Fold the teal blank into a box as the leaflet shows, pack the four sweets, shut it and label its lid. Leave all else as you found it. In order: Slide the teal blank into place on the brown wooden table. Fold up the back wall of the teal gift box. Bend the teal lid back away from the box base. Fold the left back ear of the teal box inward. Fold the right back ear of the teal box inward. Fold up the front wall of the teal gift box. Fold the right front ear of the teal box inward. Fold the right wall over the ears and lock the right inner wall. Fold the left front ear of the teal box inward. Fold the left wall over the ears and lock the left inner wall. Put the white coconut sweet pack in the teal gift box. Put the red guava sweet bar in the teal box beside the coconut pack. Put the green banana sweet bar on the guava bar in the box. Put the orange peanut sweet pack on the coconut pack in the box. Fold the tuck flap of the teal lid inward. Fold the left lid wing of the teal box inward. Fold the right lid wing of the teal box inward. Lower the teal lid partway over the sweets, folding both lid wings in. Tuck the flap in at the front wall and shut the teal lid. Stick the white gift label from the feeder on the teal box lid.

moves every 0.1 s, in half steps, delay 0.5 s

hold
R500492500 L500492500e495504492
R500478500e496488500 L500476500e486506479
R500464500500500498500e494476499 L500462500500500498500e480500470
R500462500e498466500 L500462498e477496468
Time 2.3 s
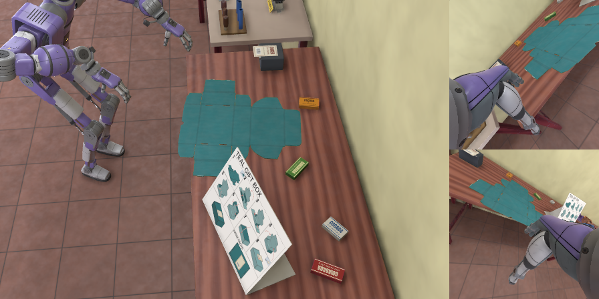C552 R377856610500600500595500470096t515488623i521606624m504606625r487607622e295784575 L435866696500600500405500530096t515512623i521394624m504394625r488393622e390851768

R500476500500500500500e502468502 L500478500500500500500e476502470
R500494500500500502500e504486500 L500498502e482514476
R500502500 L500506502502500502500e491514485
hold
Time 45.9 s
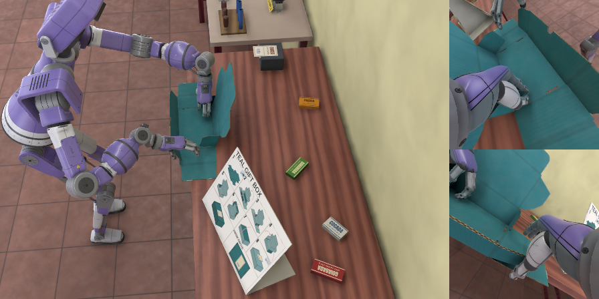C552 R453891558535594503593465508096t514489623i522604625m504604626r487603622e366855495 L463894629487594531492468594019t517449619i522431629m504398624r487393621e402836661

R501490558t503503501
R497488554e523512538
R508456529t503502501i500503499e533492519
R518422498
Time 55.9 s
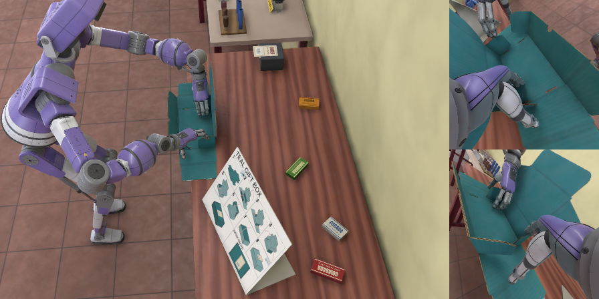C552 R458885561528595514565470570096t515488623i521606624m503607625r487607622e381828484 L461893630498597526485474596088t517500625i522400626m504394625r487393621e396840672

Rm501496502 Lt501493498i498515498
Li498515497
Rm500495501 Li498514496
Lt499496498i499514495
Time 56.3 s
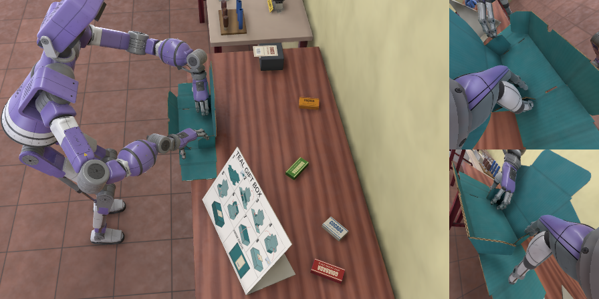C552 R458885561528595514565470570096t515488623i521606624m503607625r487607622e381828484 L461893630498597526485474596036t522459623i524423629m504394625r487393621e396840672

Lt499492496i499514495
Rm500495501 Lt497490495i499514495
Lt497487494i499514495
L502504500t496484492
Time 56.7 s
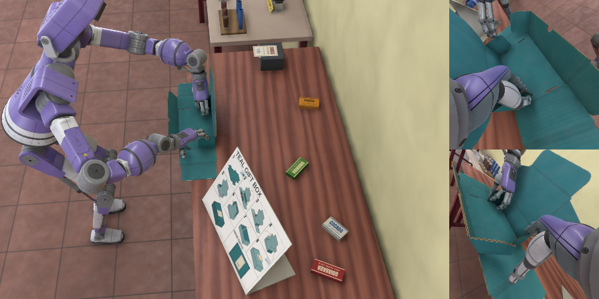C552 R458885561528595514565470570096t515488623i521606624m504608625r487607622e381828484 L461893630498597526485474596023t522454622i522438627m504394625r487393621e396840672

Rm500495501 L502510502t496481491
R498500498 L500516502
R494476496498502504500 L500524504
R487458493500508498500 L500526504t494496499
R467466481505518492500m500502500 L500526504t494492497
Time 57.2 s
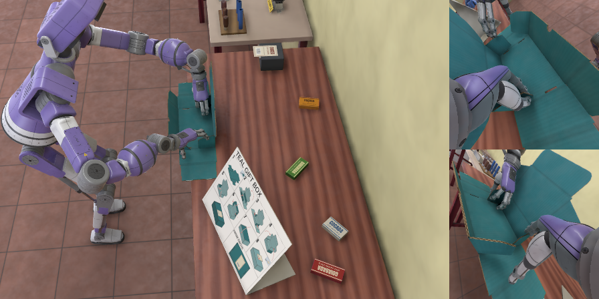C552 R458885561528595514565470570096t515488623i521606624m504607625r487607622e381828484 L461893630498597526485474596023t521455622i522441626m504394625r487393621e396840672

R452486472507524489500m500504499 Lt494486493
R443496467507530485500 L497524506t495483493
R438504469508532483500 Lt495481491
R442516473508532481500 Lt495478490
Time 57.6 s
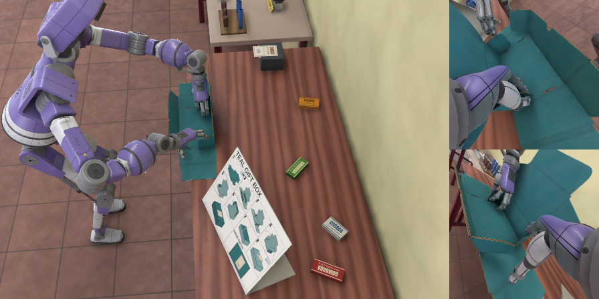C552 R457882561528595513566471569096t515488623i521606624m504602626r487607622e379826482 L461895630499597524485476596022t520454622i523441626m505395625r487393621e395841672

R446532475508534479500
R450546480508534477500e437550509
R453556482506532478500
R455562484506532478500
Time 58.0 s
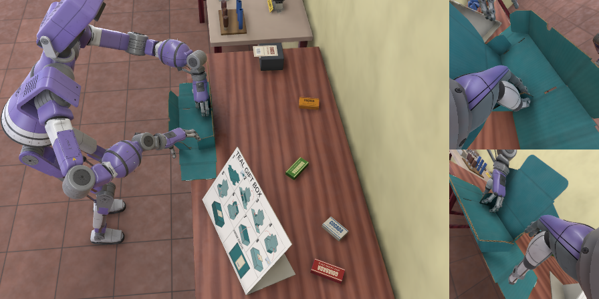C552 R446878555539591511575461554096t515488623i521606624m504606625r487607622e364828477 L461895630499597523485477596022t517457623i522444625m504396624r487393621e395842672

R459564484504532476500
R463570487504530476500
R471578487504530476500e451570560
R485592489502526476500
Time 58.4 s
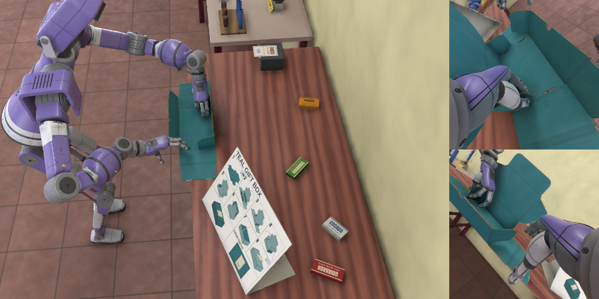C552 R435885549555583505578447533096t515488623i521606624m504606625r487607622e350838478 L461895630499597523485477596022t516456623i522443625m504396624r487393621e395842672

R501602492500524476500
R511610493500522476500
R514594495502516480500
R510554499501508490500
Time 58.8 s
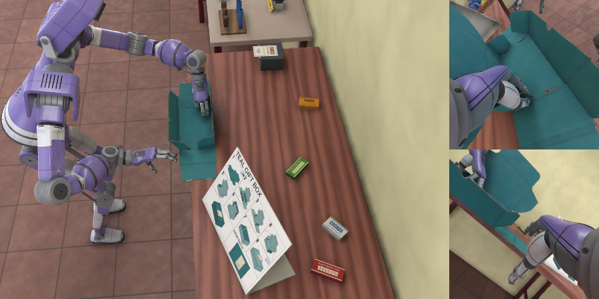C552 R427897546567574496574435515096t515488623i521606624m504606625r487607622e339849485 L461895630499597523485477596022t516456623i523443625m504395624r487393621e395842672

hold
hold
hold
R542500504t500504501i500490502m500495500r500495500
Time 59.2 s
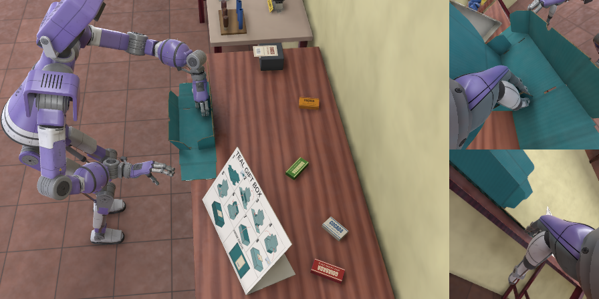C552 R426917543577561483562422501096t515488623i521606624m504606625r487607622e335865502 L461895630499597523485477596022t516456623i523443625m504395624r487393621e395842672

R578494507
R572482506t500504501m500495500
R538470503t500506500m500495500r500496500
R518438504t500505501i500499500m500499500r500495500e500484472
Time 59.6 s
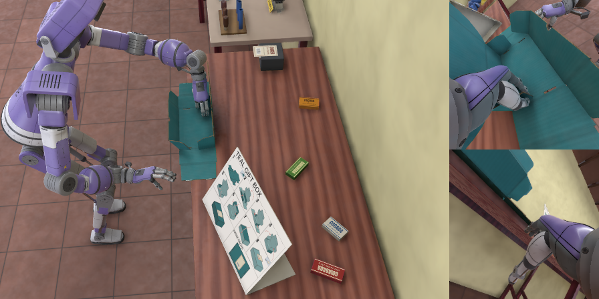C552 R427924543580558481558419498096t515488623i521606624m504606625r487607622e337869508 L461895630499597523485477596022t516456623i523443625m504395624r487393621e395842672

R508408505t500514502i500493501m500497500
R503398516504496500500t500524501i500487501m500494500 Lt495493497
R497404530506490503500 Lt495491496
R498412546508488505500t500490498i500507499m500503500 Lt495489495
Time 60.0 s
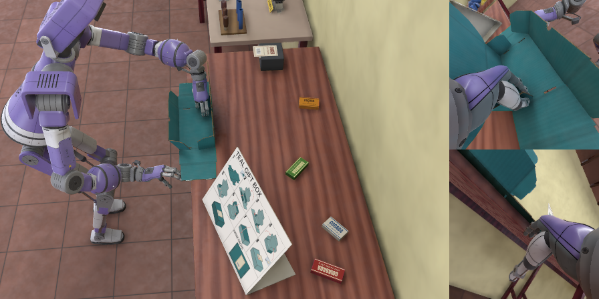C552 R439921544579558481559419499091t515492624i521597626m504601625r487602622e343870510 L461895630499597523485477596022t516456623i522443625m504395624r487393621e395842672

R497426560507488509500i500515498m500506500e507496493 Lt497486494
R502442572509490515500i500517498e517508510 Lt497483493
R507454577508490519500i501512497m500501499e524518526 Lt498481492
R512466573508492521500m500499500e529522535
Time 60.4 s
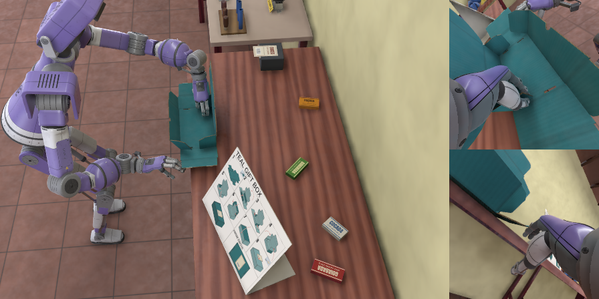C552 R440903547579559483559419498062t515512626i521586627m504592625r487597622e340865502 L462895630499597523485477596023t514459624i522446624m504395624r487393621e395841672

R517474564504494520500e539520537
R528484549501490516500
R539492537497486512500i502500500
R541500536493480511500i503499501m500501500
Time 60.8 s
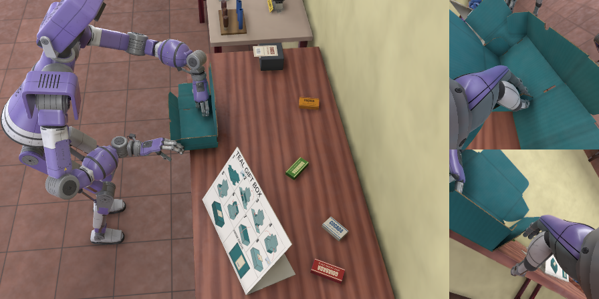C552 R439888560575566493566425498084t515498624i520597626m504597625r487597622e343866504 L462896630500597523484478596024t514459624i522446624m503395624r487393621e395842672

R537506533491474513500i503497502
R526510526489470517500t501502501i504496502
R518512520488468519500t501504501i504495502
R511514515488468519500i503495501
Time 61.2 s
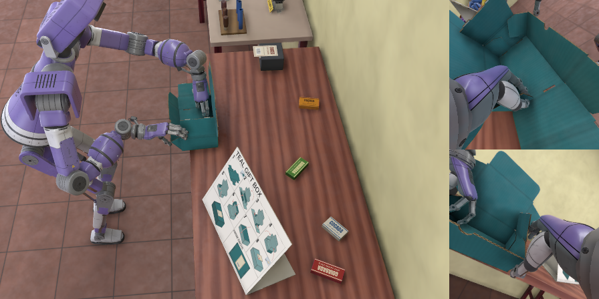C552 R443883572566575499575434501087t515497624i519602623m504596625r487597622e352869509 L462896630500597522484478596023t514458624i522446624m503395624r487393621e395842672

R507520511486468521500i502496501r500499500
R503522506484468521500t501508501i501494501m500498500r500495500
R500526502484466521500t500512502i501492502m501496500e545448462
R494528496485464517500t499513502m502494501e536444457
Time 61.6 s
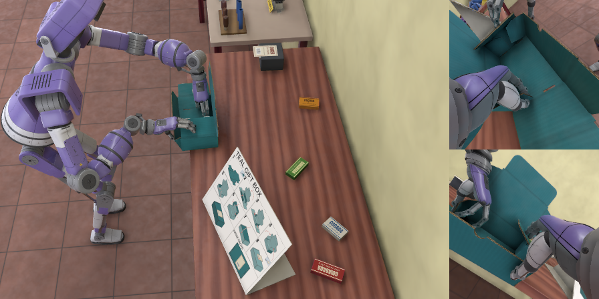C552 R448883578558581505579442519090t514494624i520601625m504597625r487597622e362864506 L462896630500597522484478596023t514458624i522446624m503394624r487393621e395842672

R487528489485462515500i503491502
R483526487487462513500t495512501i504488502m503490501
R481526482489458513500t495512501
R482526480489458513500t495511500i503486503
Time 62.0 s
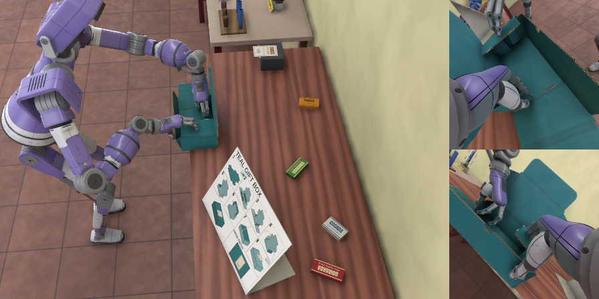C552 R449884580547588509578454542090t517495624i518601624m502600625r488594622e371855499 L462896630500597523484478596023t514458624i522446624m503395624r487393621e395842672

R484524479487460511500t495509500i503485503m503487501
R488522479487460511500
R496522478487462513500t495502500i503486503r500498500
R517522483487470513500t494497500i503488503m503489502
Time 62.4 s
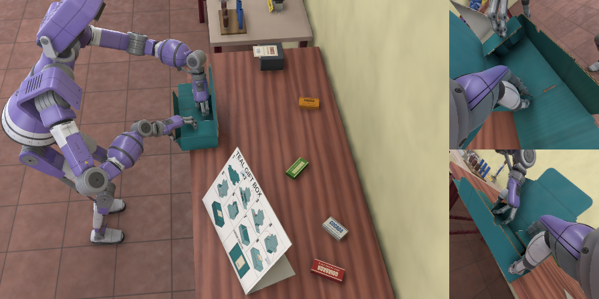C552 R446885579541590514566460563085t521504626i517603624m501604624r487593622e375844490 L462896630500597522484478596023t514458624i522446624m503394624r487393621e395842672

R537520489485480511500t493494499i504489502
R535522489t490494499i503492502m503492502
Rt489495499
Rt490496499i502496501
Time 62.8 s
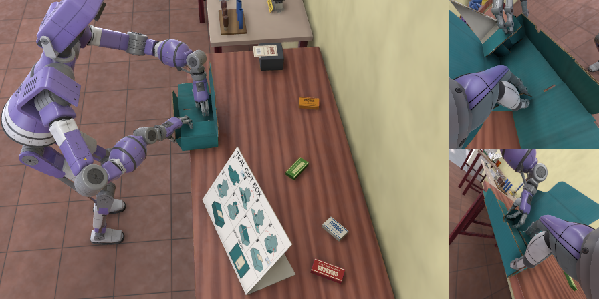C552 R444884577534592521546464581077t521512626i517603624m501603624r487593622e380830485 L462896630500597522484478596023t514458624i522446624m503394624r487393621e395842672

hold
R504524494490498505500t492498500i502497501m501496501
R496512498496500504500 L498520502511502507500
R490498499500504502500t499499500i501496501m501497501r500506500 L500518502515502507500
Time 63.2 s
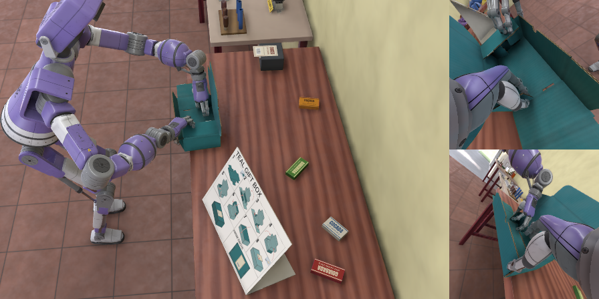C552 R448883576530593523537467587079t525505625i519599625m502599624r487591622e386823486 L462896630500597523484478596024t514458624i522446624m501393624r487393621e395842672

R492496501504518500500t499498500i501497501m501498501
R502496498504532500500i501497501m501499501
R510498497504538500500i501498500
R514498497506540499500i501498500
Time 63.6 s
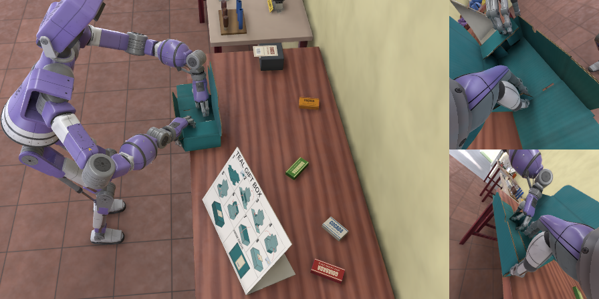C552 R448883576530593522536467587085t516500625i520599625m503599624r487591622e386823486 L462896630500597523484478596024t514458624i522445624m502394624r487393621e395842672

R512500497508540497500
R512502497508540495500
R512504497511538493500
R514506499513538491500t501502500i499500500e471558530
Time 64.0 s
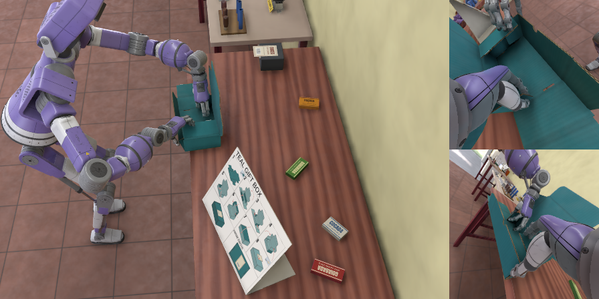C552 R447881576533592521549464580084t515497625i521597626m504596626r487597622e380832485 L462895630499597526484475595024t514458624i522445624m502394623r487393621e396841671

R520508502513536489500
R524510504513534489500t501503500
R518510504507520493500
R510508501502508496500t501504501i500501500
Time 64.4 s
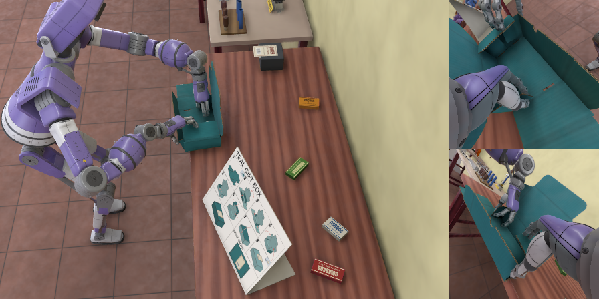C552 R449880575540590517566459563085t514496624i522595625m504596626r487597622e375841488 L462895630499597526485474595024t514458624i522445624m502394624r487393621e396841671

Rt501504501
Rt501505501
hold
R502506504500498500500
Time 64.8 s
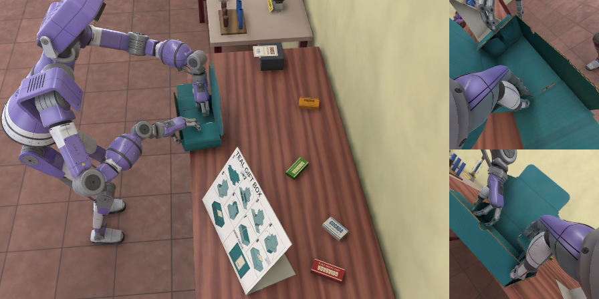C552 R452881575550585514576449540086t515495624i521595625m504596626r487597622e369853495 L462895630499597526485474595024t514458624i522445624m502394624r487393621e396841671

R501512508502486502500t500504501
R503516514506476504500
R503516514504474504500
R501516516499476506500
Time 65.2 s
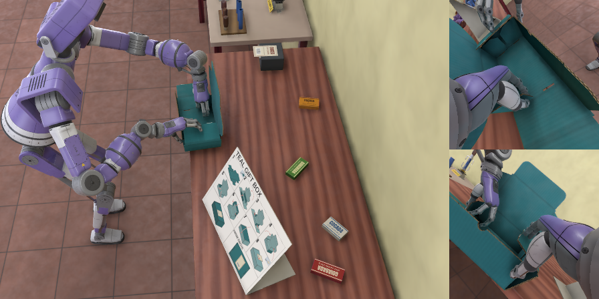C552 R453881575552584513577447536085t515496624i521596625m504596626r487597622e368855497 L462895630499597526485474595024t514458624i522445624m502394624r487393621e396841671

R501516516495478508500i500499500
R503514516493482509500
R503510508494490505500
Rm499500499
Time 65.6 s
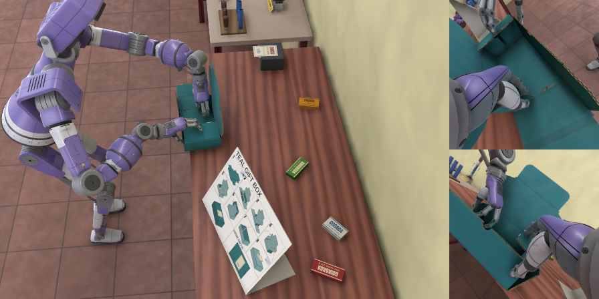C552 R453883577549585521573447543085t515497624i521597625m504596626r487597622e370852494 L462895630499597526485474595024t514458624i522445624m502394624r487393621e396841671

Rt500504500
hold
R504506500498498500500
R502514496490490501500
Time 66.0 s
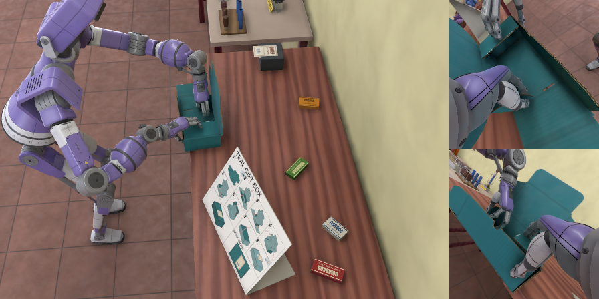C552 R452885580541588524569453555084t515497625i521596625m504596626r487597622e375847493 L462895630499597526485474595024t514458624i522445624m502394624r487393621e396841671

R501522492480480502500
R497518486478472504500t499502500
R492508481482468504500t499501500m501498501
R490502481488466505500t498500500
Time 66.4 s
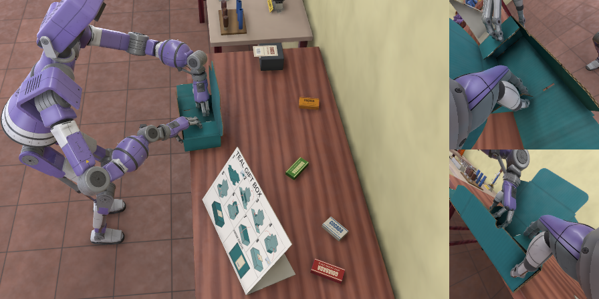C552 R452886580541588523569453556084t515498624i521597625m503597625r487597622e376847493 L462895630499597526485475595024t514458624i522445624m502394624r487393621e396841671

R490500481490464505500t498499500
R493498483494466505500m501497501
R495498490496468506500t499498500
R500500498497474506500t500498500
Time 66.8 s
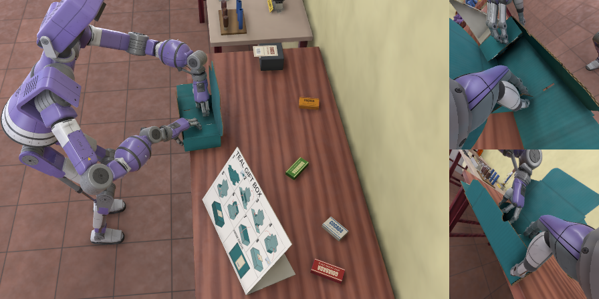C552 R451888578537591518559462571082t517500624i521596625m503598625r487597622e381837489 L462895630499597526485475595024t514458624i522445624m502394623r487393621e396841671

R507502507500482504500m500497500
R524500496496492502500
R535498485492496501500
R529500492494494503500e540442550
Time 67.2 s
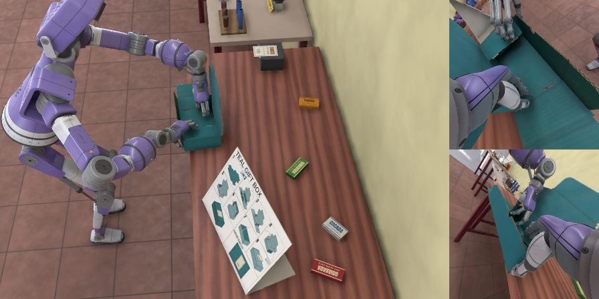C552 R449888575530593520543468585083t515499624i521596625m504597625r487597622e387825487 L462895630499597526485474595024t514458624i522445624m502394624r487393621e396841671

R518502498m500499499e520476528
Rm500500499
hold
Rm499500500
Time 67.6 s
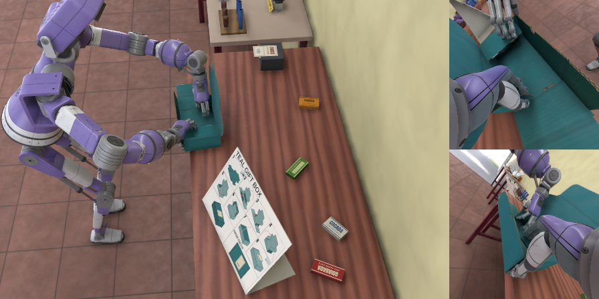C552 R451887575527594523531469590084t515497624i521596625m504595626r487597622e400803494 L462895630499597526485475595024t514458624i522445624m503394623r487393621e396841671

hold
Rm499500501
R506502503498504500500t500505500m500499501r500496500
R515502509496510502500
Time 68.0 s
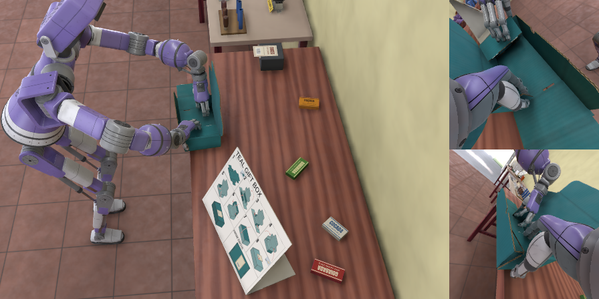C552 R454887574525594521529472592084t515497624i521597625m505596625r487597622e406796501 L462895630499597526485474595024t514458624i522445624m502394623r487393621e396841671

R521500514496514502500t500505500m500499500r500496500
R523500514496516502500t500505500r500495500
R522500504494514503500i500497501r500497500
R522502502492506503500t501510501i500495501m500498500
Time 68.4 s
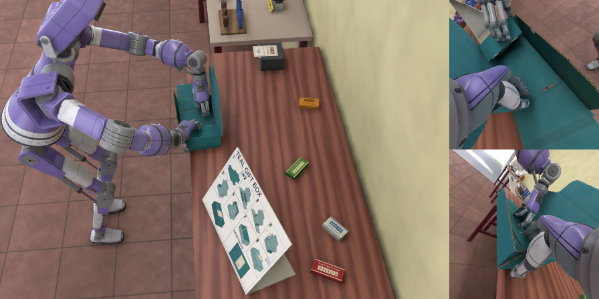C552 R454887574525595520529472592083t515498624i521597625m504596625r487596622e405797500 L462895630499597526485475595024t514458624i522445624m502393623r487393621e396841671

R522506506492496505500m500497500e526476528
R518514506492490505500i500497500r500499500e531468535
R520516502492490503500t500506500i500498500m500498500r500498500e524488528
R520518502492488505500t500506500m500498500e511522517
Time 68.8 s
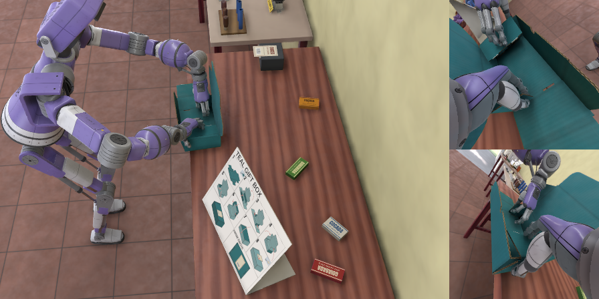C552 R458887576525596514539477589079t515502624i521596625m504596625r487591622e401810495 L462895630499597526484474595024t514458624i522445624m502394624r487393621e396841671

R522520502489482507500i500498500m500498500r500498500
R522524502485478509500t500506500m500498500
R522524502483478509500i500497500m500497500
R522522500483478507500t500505500i500497500
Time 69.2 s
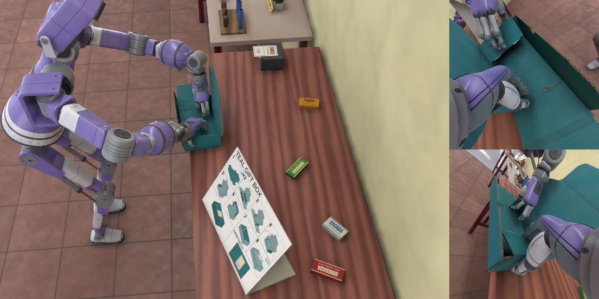C552 R461888577522597509535483592072t515506625i521591626m504594625r488590622e406806501 L462895630499597526485475595024t514458624i522445624m502394624r487393621e396841671

R522522498484478505500m500496501
R522522496482480504500
R519520494484482503500t500504500i500497500
R513518489488482503500m499496500
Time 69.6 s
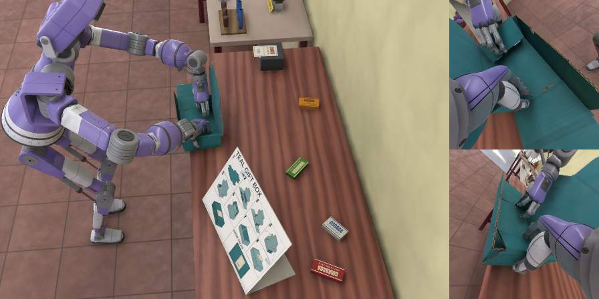C552 R465891577516599503522493597066t515510625i521589626m504592625r488590621e408813505 L462895630499597526484474595024t514458624i522445624m502393623r487393621e396841671

R511516487490482501500i500498500m499494500
R509514487492484501500t500503500i500498500
R509514487494486501500i500497500
R509514485498486502500t500503499
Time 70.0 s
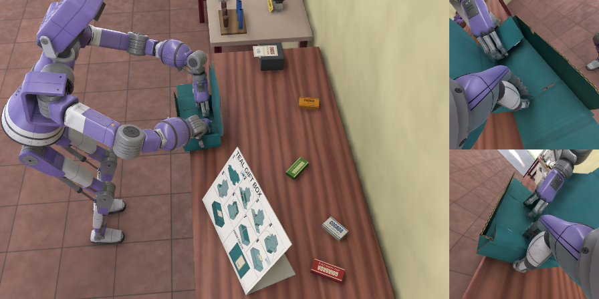C552 R468893577515599496506503600063t515512625i521587626m505593625r488591621e411815512 L462895630499597526484475595024t514458624i522445624m502393623r487393621e396841671

R508512483504490502500t500503499i500495500m500493500r500497501
R508510481508494503500t500504499
R508508479510498503500t500504500i500493500m500492500
R508508481510498503500t500505500i500492500
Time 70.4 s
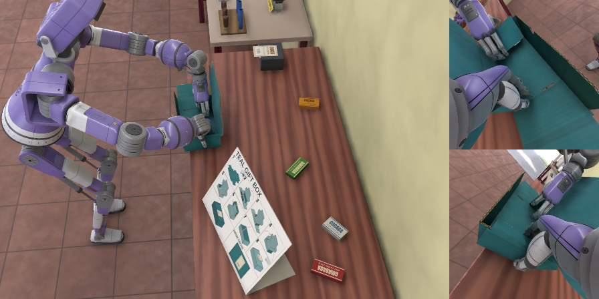C552 R469894576515599495493506600059t515516625i521588626m504593625r487590621e412817515 L462895630499597526484475595024t514458624i522445624m502393623r487393621e396841671

R508506483510500503500t500505499i500491500m500491499 L496522506510500505500
R507506485510502501500t500506499i499490500
R507504485508502501500t500507499i499489500
R507504485508502501500t500508499i499488500m500490499r500497500
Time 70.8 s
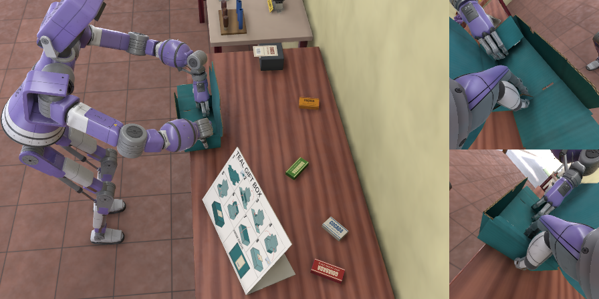C552 R470894575514599503487499599057t516518624i521589626m504593626r487590621e411821515 L462895630499597525485475596025t514458624i522445624m502390623r487393621e396841671

R505504486t501509499
R505504488504502500500t501510498i500487499
Rt501511498i500486499m500490499
Rt501512498m500489499r500497500
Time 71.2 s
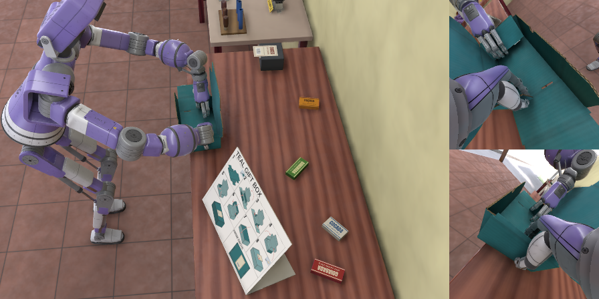C552 R470895574513599510486491599056t516519624i521589626m504592625r487589622e410824515 L462895630499597525484475596026t513458623i522445624m503387622r487393621e396841671

R505504490t502513498i499485500r500496500
R505508490t502514498i499484500
Rt502515497m500488499
R505508490t502516497i499483499
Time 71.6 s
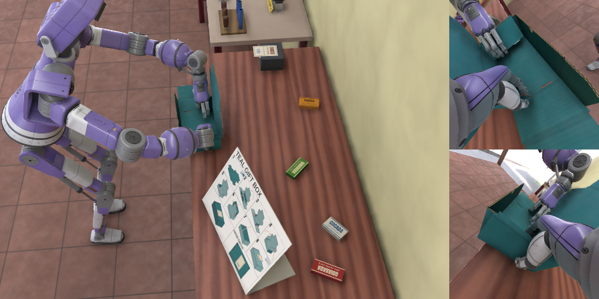C552 R470895573513598513486488598055t515520624i521589625m504592625r487589622e409825514 L462895630499597525484475596027t513458623i522445624m503386622r487393621e396841671

hold
Rt502517497i499482499m500487499r501495500
Rt502518496i499481499
R510506495490510501500t503520496e506484501
R516504501480520500500e512468503
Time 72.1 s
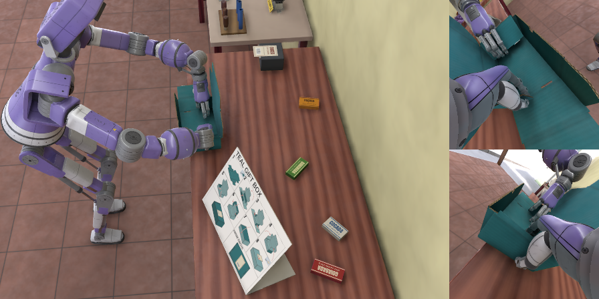C552 R470895573513598513486488598054t515521623i521588626m504592625r487588622e409825515 L462895630499597525484475596027t513458623i522445624m503386622r487393621e396841671

R520502504476526498500t503522494i499481498m500486498r499495500
R520500502478526498500t505530491i499479497m500483498r499494500
R514500497484514499500t506533490m499483498
R511498493492498499500
R507498489494490499500t508534489i498485498m499487498
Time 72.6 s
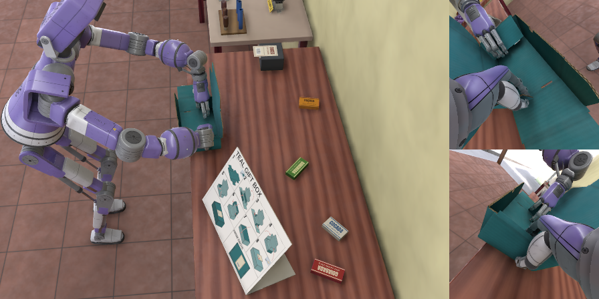C552 R471895574513599508490494599052t515521624i522586626m504591625r488588621e411821515 L462895630499597525484475596027t513457623i522445624m502386622r487393621e396841671

R505498488496488500500
R505498486502490500500
R503498484508494501500
R502496482512498501500t503531490i499482497
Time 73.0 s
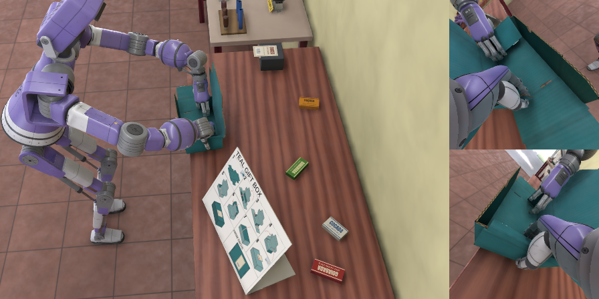C552 R472895574514599494499506600048t513519624i522579625m505586625r488592620e412818517 L462895630499597525484475596027t513458623i522445624m501385622r487393621e396841671

R499496484514498501500
R499496486516500501500
R499496488516502501500t500531490i499479497m501486497
R501496488516502501500
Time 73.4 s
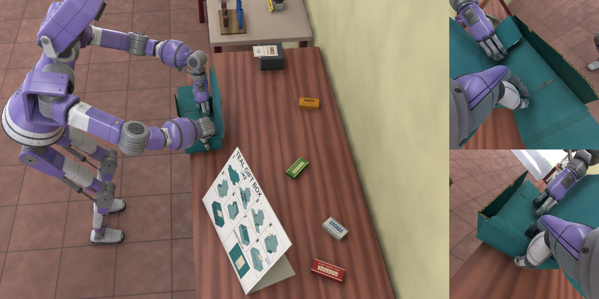C552 R472896573515599496489506599047t518521624i521581625m504585626r487590621e412819517 L462895630499597525484475596027t513457623i522445624m502384622r487393621e396841671

R503496488518500502500
R505496490516500501500
Rt500529491i500476496m500483496
hold
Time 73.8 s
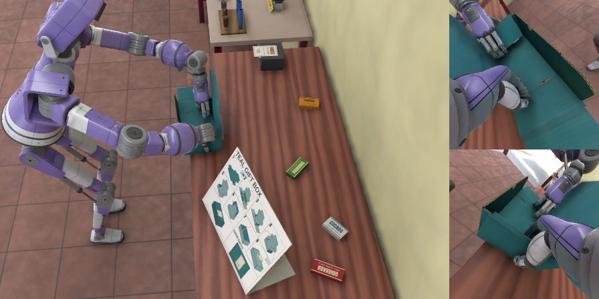C552 R471896571514599503487498599049t519521624i521584625m504587626r487589621e410822514 L462895630499597525485475596026t512456623i522445624m504384622r487393621e396841671

hold
R503498492
R503500492t499529491m501483496
R503502494
